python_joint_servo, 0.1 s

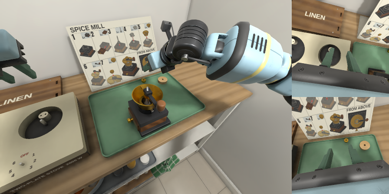R joints 117 30 -77 103 -121 67 45, 619 -39 166, 62 38 -69, 52 -86 0, 45. L joints 148 62 -89 125 -95 102 84, 469 316 237, 46 21 -86, 41 -91 0, 37. Torso joints 377. Base. Head -2 46. Camera 205 -3 420, 69 -2 -72, -4 -100 0
right.servo_j([2.049, 0.531, -1.352, 1.801, -2.103, 1.164, 0.784])
right.gripper.move(0.045)
left.servo_j([2.577, 1.085, -1.559, 2.185, -1.653, 1.772, 1.459])
left.gripper.move(0.037)
torso.move(0.377)
base.move(0.000, 0.000, 0.000)
head.move(-0.035, 0.805)

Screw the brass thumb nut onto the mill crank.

right.servo_j([1.973, 0.516, -1.363, 1.696, -2.175, 1.018, 0.704])
base.move(0.000, 0.000, -0.001)
head.move(-0.035, 0.802)
